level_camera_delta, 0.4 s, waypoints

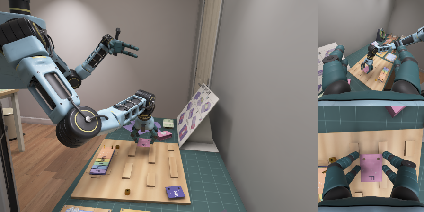R -37 407 824, 2 93 35, 100 -1 -3, 50, tips 19 -33 131, 19 33 131, -19 35 131, -19 -34 131. L -170 28 994, 53 16 -83, -83 -8 -55, 112, tips 19 66 131, 19 -66 131, -19 -66 131, -19 66 131. Base. Camera 481, 2 29 96, 100 -7 0

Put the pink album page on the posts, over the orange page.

R390502459500497502501t500500500i500501500m500494499r500504499 L500500500500500500500 B500500500
